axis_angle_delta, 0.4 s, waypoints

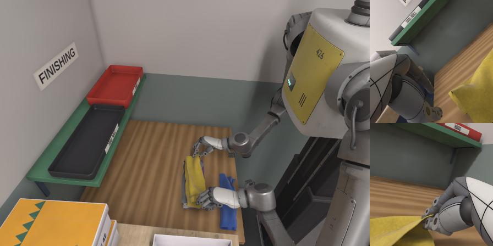R 403 -104 76, 54 17 -83, 79 -44 42, 0, tips 18 46 135, 25 56 136, 6 50 133, -11 51 131. L 364 158 89, 54 10 -83, -84 8 -54, 17, tips 15 -28 134, 16 -74 135, 7 -47 80, -11 -43 71. Base. Camera 437 574 885, 3 -75 -66, -100 -8 4

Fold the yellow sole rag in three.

right position: 0.0 0.0 0.0; thumb: 0.2 2.0 -0.7; index: -0.3 -1.3 -0.5; middle: 0.1 -0.1 0.0; ring: 0.0 0.0 0.0
left position: -0.8 1.0 1.7; rotation: -0.81 0.56 0.15 4.0; gripper: 1.7; thumb: 0.0 0.0 0.0; index: 0.0 0.0 0.0; middle: 0.0 0.0 0.0; ring: 0.0 0.0 0.0
